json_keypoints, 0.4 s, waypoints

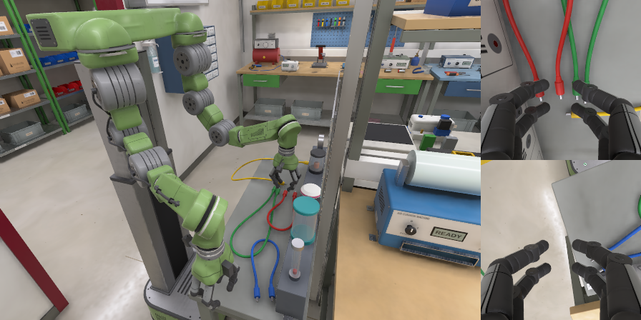R 433 -412 100, 0 0 -100, 29 96 0, 31, tips 18 -23 146, 18 23 146, -18 23 146, -18 -23 147. L 486 105 59, 0 1 -100, -99 13 0, 31, tips 19 23 146, 18 -24 146, -18 -23 147, -18 23 147. Base. Camera 636 -713 681, -33 79 -52, 93 35 -5
{"right": {"points": [433.2, -411.9, 220.1, 425.4, -435.8, 100.0, 439.8, -387.3, 100.1], "thumb": [18.4, -23.4, 146.5], "index": [18.4, 23.2, 146.2], "middle": [-18.4, 23.2, 146.2], "ring": [-18.4, -22.6, 146.5]}, "left": {"points": [485.8, 103.7, 179.4, 460.8, 108.4, 59.4, 511.1, 101.8, 59.4], "thumb": [18.7, 23.1, 146.3], "index": [18.4, -23.7, 146.4], "middle": [-18.4, -23.2, 146.6], "ring": [-18.4, 23.3, 146.5]}, "base": [0.0, 0.0, 0.000]}

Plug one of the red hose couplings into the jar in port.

{"right": {"points": [433.3, -411.7, 219.9, 425.4, -435.5, 99.9, 439.8, -387.2, 99.9], "thumb": [18.4, -23.0, 146.3], "index": [18.4, 23.5, 146.2], "middle": [-18.4, 23.5, 146.2], "ring": [-18.4, -22.8, 146.2]}, "left": {"points": [488.4, 83.5, 168.5, 462.7, 84.4, 48.6, 513.2, 84.8, 48.4], "index": [18.4, -23.4, 146.3], "middle": [-18.4, -23.0, 146.6], "ring": [-18.4, 23.9, 146.3]}, "base": [-0.1, 0.0, 0.000]}
